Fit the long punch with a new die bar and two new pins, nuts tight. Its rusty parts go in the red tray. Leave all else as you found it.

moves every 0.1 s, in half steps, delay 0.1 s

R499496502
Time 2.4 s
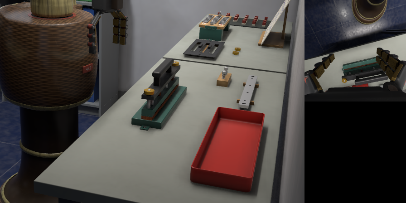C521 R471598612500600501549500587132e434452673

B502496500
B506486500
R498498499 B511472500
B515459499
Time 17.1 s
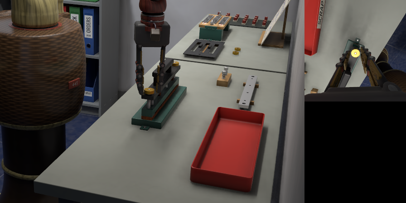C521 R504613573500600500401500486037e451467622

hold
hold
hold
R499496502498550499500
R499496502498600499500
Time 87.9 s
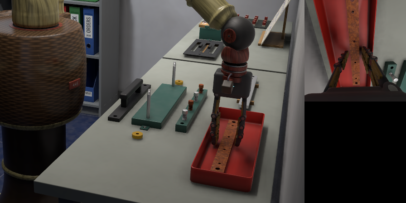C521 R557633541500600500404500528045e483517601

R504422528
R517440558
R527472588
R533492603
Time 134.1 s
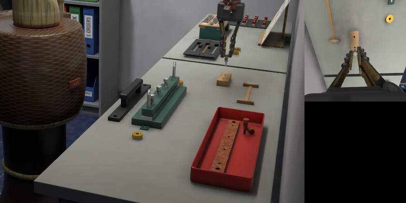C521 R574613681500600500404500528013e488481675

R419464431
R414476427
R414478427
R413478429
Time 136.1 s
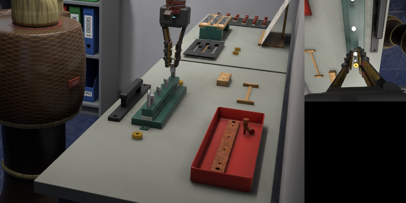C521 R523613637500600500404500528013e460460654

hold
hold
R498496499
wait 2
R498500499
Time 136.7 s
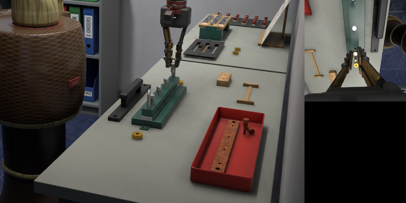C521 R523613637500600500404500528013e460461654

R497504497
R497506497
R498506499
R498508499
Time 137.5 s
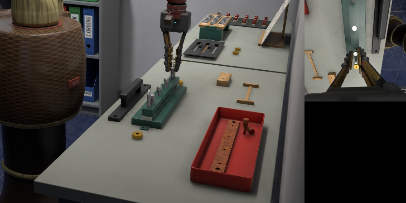C521 R523617637500600500404500528013e463463653

R498506499
R498506499
R498508499
R498506499
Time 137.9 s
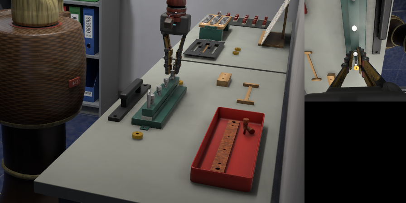C521 R524619637500600500404500528013e464464653

hold
R498496499
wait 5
R496496499501500498518
hold
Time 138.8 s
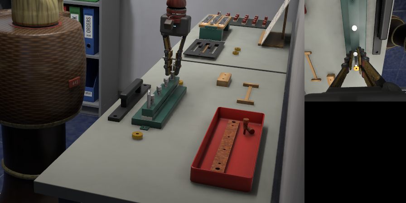C521 R524620637499600500404500528013e464464652

hold
hold
hold
hold
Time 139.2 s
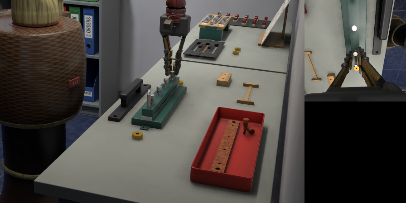C521 R523619636500600500404500528015e464464652

hold
hold
R498494499
R498478499
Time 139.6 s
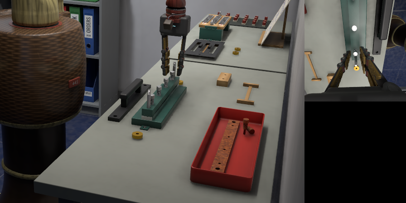C521 R523619636500600500404500528031e464464652

R496456499
R491432495
R481424488500500500514
R460448467
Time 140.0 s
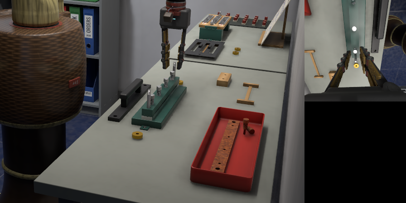C521 R523612636500600500404500528031e459460654

R435488448
R424512436
R422520436
R421520438
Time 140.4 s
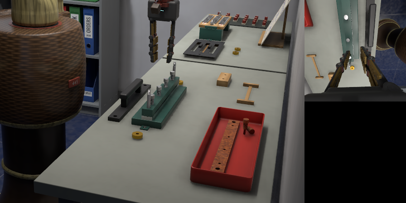C521 R512607627501600501404501528039e450455651

R423520438
R424520441
R431522447497500501500
R450522459
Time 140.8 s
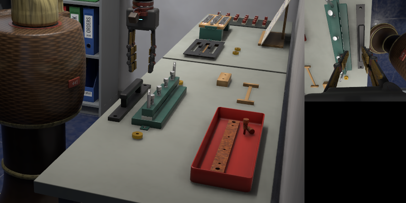C521 R496611614501600501404501528045e444455644

R468522475
R485514489
hold
hold
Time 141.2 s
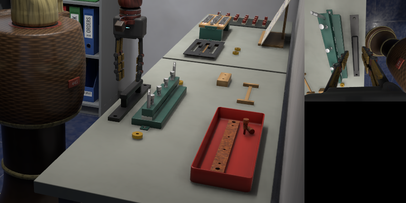C521 R488616608501600501404500528045e444457639

hold
hold
R498498499
hold
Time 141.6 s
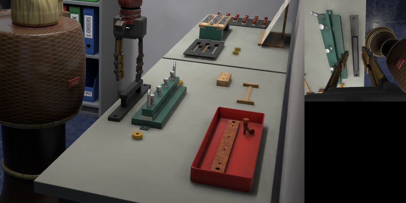C521 R488616608500600500404500528045e444457640

R496498501
hold
hold
hold
R504500514
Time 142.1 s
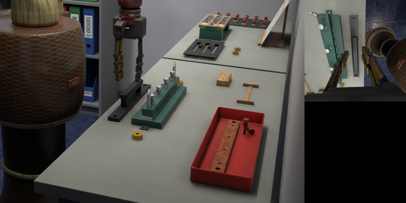C521 R488616608500600500404500528045e444457640

R508506528
R508522536
R508534534
R504540520
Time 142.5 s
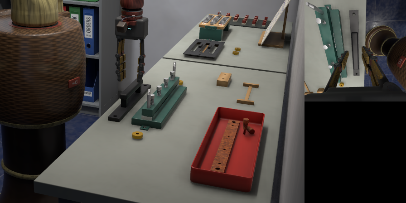C521 R490619612500600500404500528045e446458641

R503536505501500498468
R496528499
R496516499
R498506499
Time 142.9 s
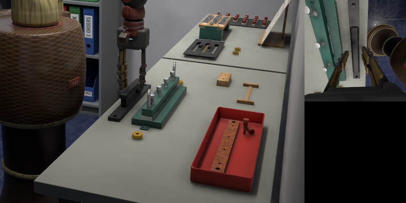C521 R491627615500600500404500528045e451463639

R498500499
hold
hold
hold
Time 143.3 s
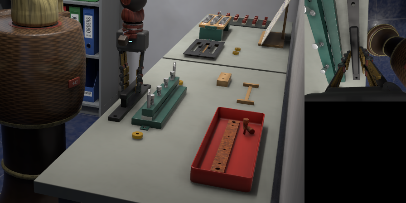C521 R490628615501600500404501528026e452464638

hold
hold
R498478499
R498456499
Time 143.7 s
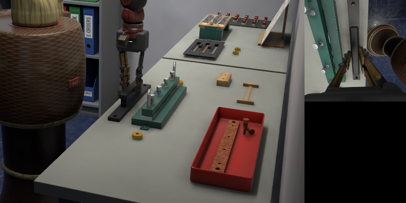C521 R490628615500600500404500528025e452464638

R498430499
R497414501
R514408496
R533412489
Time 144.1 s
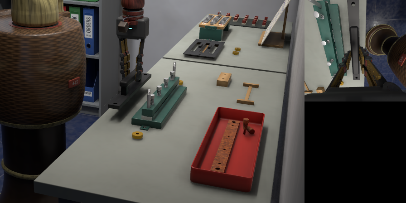C521 R491616615501600500404501528025e444456644

R558430481
R577446476
R581456477
R572462478
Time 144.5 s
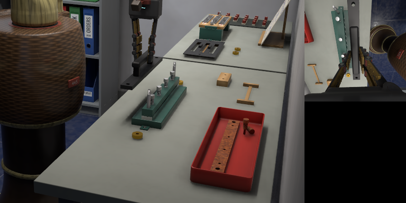C521 R502601612500600500404500528025e442452646

R551480485
R530498491
R512504495
hold
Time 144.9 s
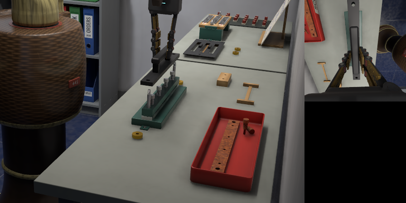C521 R514597608500600500404500528025e448454645

hold
hold
R499506497
R499516497
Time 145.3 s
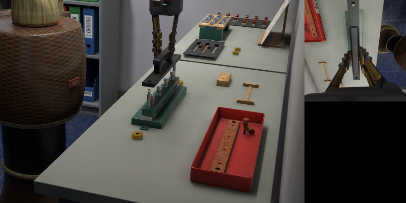C521 R515598608501600500404501528025e448454644

R498522499
R496520499
R496520501
R496518501500500500500
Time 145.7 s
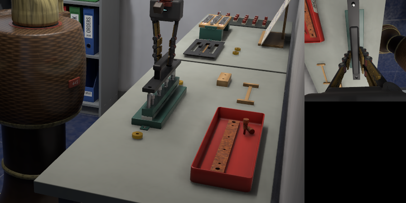C521 R515603608500600500404500528025e451456643

hold
R498500499
hold
hold
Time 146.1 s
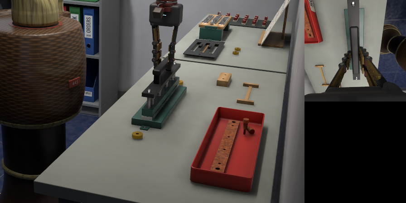C521 R515606608500600500404500528025e452458642

R496500499
R496508499500500500520
hold
hold
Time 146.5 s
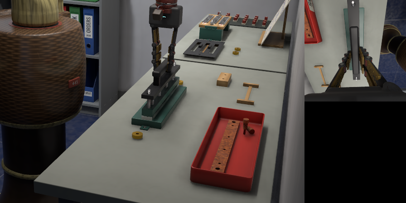C521 R515607608500600500404500528025e453459642

hold
hold
hold
R498498499
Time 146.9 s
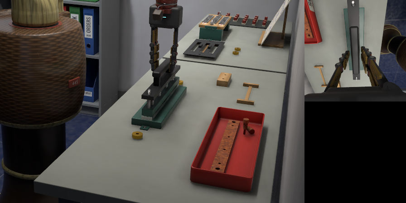C521 R515607608500600500404500528044e453459641

hold
hold
hold
R496476499
R495454494500500500491
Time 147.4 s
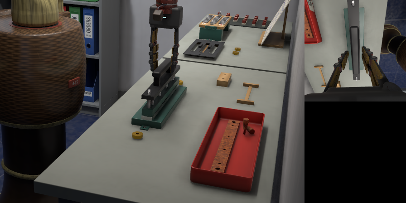C521 R515607608500600500404500528045e453459641

R489442474500494500500
R479450445500488500500
R473474418500482500500
R470498402499480502500
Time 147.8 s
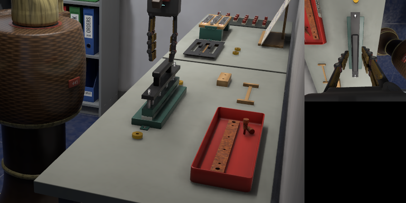C521 R512597600501600500403501523042e448455642

R468512396499478502500
R468512396498478499500
R465510399498478499500
R465510399497478501500
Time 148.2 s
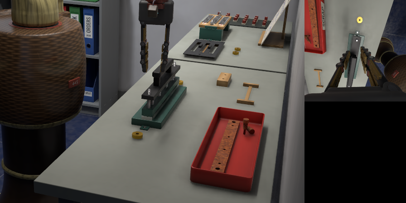C521 R506599578500600501400500507036e447458631

R467510397497476501500
R470516401497478501500
R473538418498482499500
R481564442498486499500
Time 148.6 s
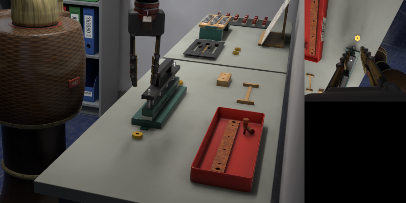C521 R500603557500600501400500491036e447464618

R489584469
R496590492
R501576504
R502550507
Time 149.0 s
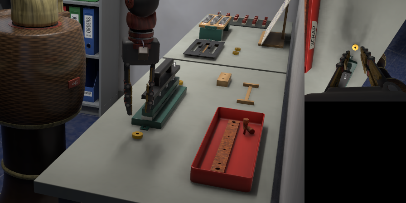C521 R497621550500600501401500486036e450475608

R501524504
R499506504498500499500
hold
hold
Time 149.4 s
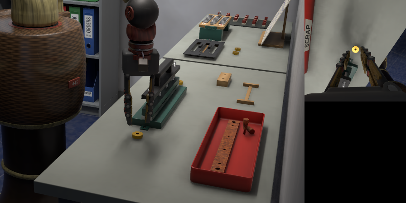C521 R498626550500600500401500486036e452479606

hold
hold
R501496504
R500496506
hold
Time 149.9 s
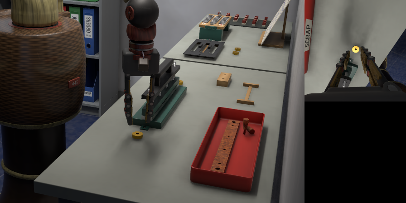C521 R498626551500600500401500486036e453479606

hold
hold
R498512499500494500500
R496530499500490500500
R497542501500492500500
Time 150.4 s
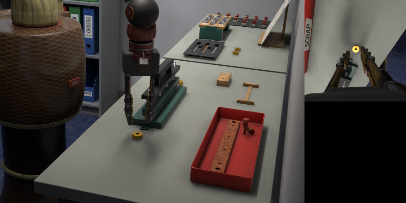C521 R498627551500600500401500484036e453479606

R499540502498496499481
R499530504
R499518504
R499504502
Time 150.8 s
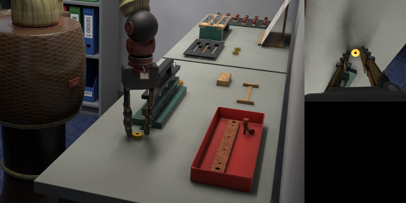C521 R497636551500600500402500480036e455485603

hold
hold
hold
hold
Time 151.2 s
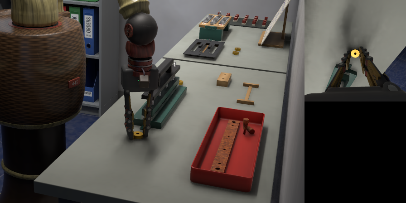C521 R497637551500600500402500480028e455485603

hold
R499478502
R499456502
R499430502
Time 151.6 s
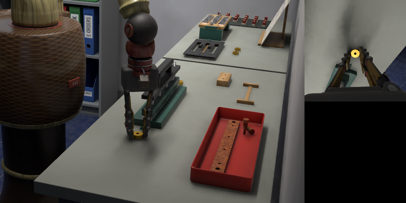C521 R497636551500600500402500480027e455485603

R498416506
R500404508502498501500
R505406518502494501500
R513426544500482500500
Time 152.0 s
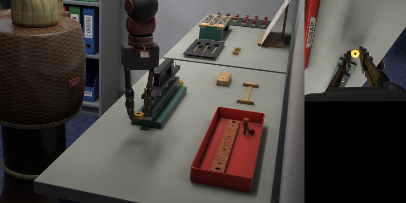C521 R497620551500600500402500480027e450474609

R522448570499470502500
R524466583501464503500
R525476581502464501500
R516492562502472501500
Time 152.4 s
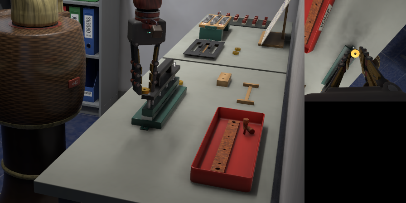C521 R502608563500600499408499462027e449465620

R511502539500482500500
R503506518
hold
R498496499
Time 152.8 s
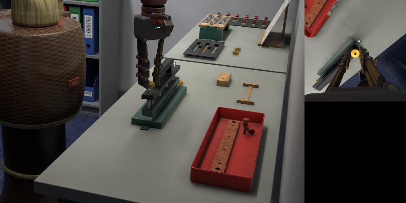C521 R504608573499600499414499449027e450464624

hold
hold
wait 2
R498496499
hold
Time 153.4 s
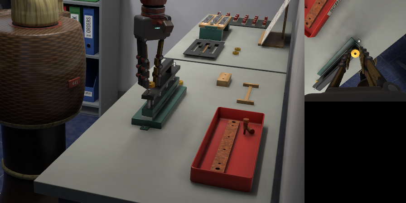C521 R504608573500600499414499449027e450464624

hold
hold
R497500501
R497504501
R497506501
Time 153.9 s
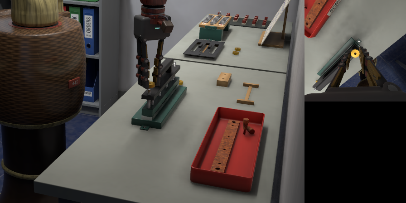C521 R504608573500600499414499449027e450464624

R497506501
R497506501
R497508501
R497508501
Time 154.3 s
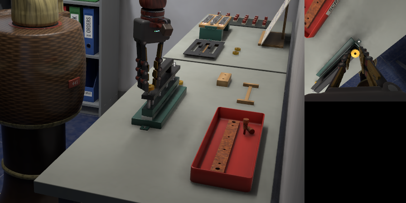C521 R504610572500600499414499449027e451465623

R497508501
R499504502
hold
hold
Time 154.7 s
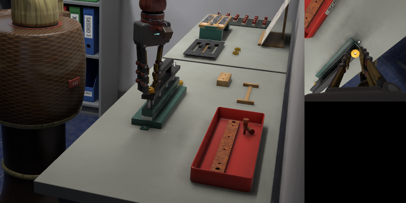C521 R504612572500600499414499449027e451466623

R497500501503548499500
R497500501503598499500
R497500501501620498500
R497500503501622498500
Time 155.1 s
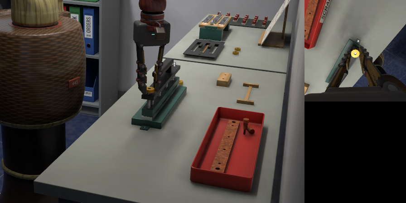C521 R504612572500600500402500481027e451466622

R497500503501624498500
R497500501501624498500
R499500502501622498500
R499500502501622498500
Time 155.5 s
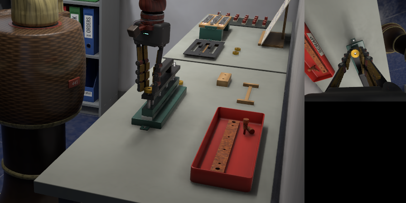C521 R504612572500600500424500565027e451466623

R499500502501622498500
R499500502501622498500
R499500502501622498500
R499500502501622498500
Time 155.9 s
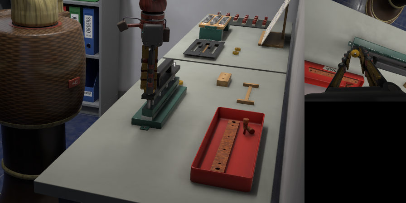C521 R504612573499600500502500600027e452466622

R499500502499622497500
R499500502499622497500
R499500502501624498500
R499500502501624498500
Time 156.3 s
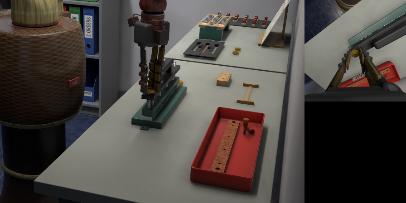C521 R504612573499600500579501561027e452466622

R497500501501622498500
R497500501501622498500
R497500501499622497500
R497500501499622497500
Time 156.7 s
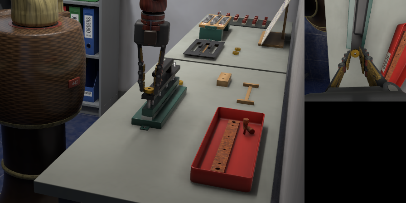C521 R504612573499600500597501476027e452466622

R497500501501622498500
R497502501501622498510
R497502501501622498500
R497502501501614498500
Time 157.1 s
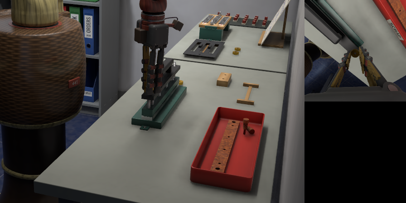C521 R504612573500600500543501410027e452466622

R497502501498574499500
R497496501498520499500
R499494502500454500500
R497496501500406500500
